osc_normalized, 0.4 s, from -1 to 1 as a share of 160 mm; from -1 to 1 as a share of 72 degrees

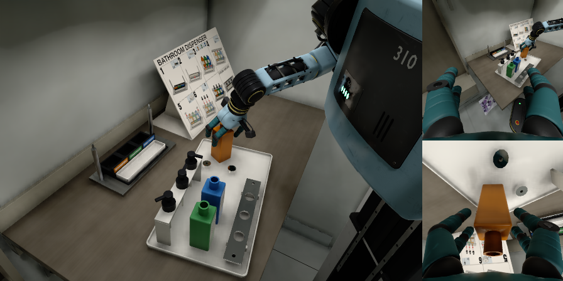R 257 -376 959, 19 -32 -93, 84 54 -1, 70, tips 19 -43 131, 19 43 131, -19 43 131, -19 -43 131. L 325 284 1238, 37 -85 -37, -92 -37 -8, 112, tips 19 66 131, 19 -66 131, -19 -66 131, -19 66 131. Base. Camera 374 332 1506, -9 -77 -63, -100 7 5

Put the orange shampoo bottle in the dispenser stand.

[-0.001, -0.004, 0.003, 0.176, 0.113, 0.002, -0.26, 0.000, 0.000, 0.000, 0.000, 0.000, 0.000, 0.000, 0.000, 0.000, 0.000, 0.000, 0.000, 0.000, 0.000, 0.000, 0.000, 0.000, 0.000, -1.00, 0.000, 0.000, 0.000, 0.000, 0.000, 0.000, 0.000, 0.000, 0.000, 0.000, 0.000, 0.000, 0.000, 0.000, 0.000]
